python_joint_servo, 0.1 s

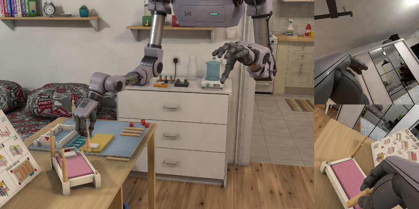R joints 6 3 85 -2 -54 9, 518 -307 166, -1 0 -100, 99 -13 0, 10, tips 15 34 124, 21 58 125, 5 58 126, -12 43 56, -28 40 51. L joints -17 6 137 22 -26 -4, 476 233 478, 80 -27 -54, -56 -1 -83, 96, tips 15 12 123, 26 -105 124, 5 -106 125, -16 -106 122, -40 -102 103. Torso joints 659. Base. Camera 1534 593 679, -84 -47 -28, -49 87 0
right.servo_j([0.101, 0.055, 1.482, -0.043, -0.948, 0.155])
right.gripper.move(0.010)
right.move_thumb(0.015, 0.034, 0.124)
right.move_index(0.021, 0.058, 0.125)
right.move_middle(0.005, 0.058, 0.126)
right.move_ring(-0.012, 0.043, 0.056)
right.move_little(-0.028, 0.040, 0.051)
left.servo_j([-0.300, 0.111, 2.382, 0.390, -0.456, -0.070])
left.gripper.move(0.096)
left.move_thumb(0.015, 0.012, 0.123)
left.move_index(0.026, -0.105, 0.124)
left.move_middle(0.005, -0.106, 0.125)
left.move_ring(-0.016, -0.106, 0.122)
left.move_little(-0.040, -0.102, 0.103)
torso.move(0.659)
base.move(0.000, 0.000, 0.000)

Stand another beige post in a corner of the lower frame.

right.servo_j([0.199, -0.008, 1.374, 0.003, -0.925, -0.021])
right.gripper.move(0.000)
right.move_thumb(0.016, 0.050, 0.119)
right.move_index(0.020, 0.050, 0.122)
right.move_middle(0.005, 0.051, 0.122)
right.move_ring(-0.012, 0.042, 0.056)
right.move_little(-0.027, 0.040, 0.051)
left.servo_j([-0.300, 0.115, 2.382, 0.391, -0.456, -0.066])
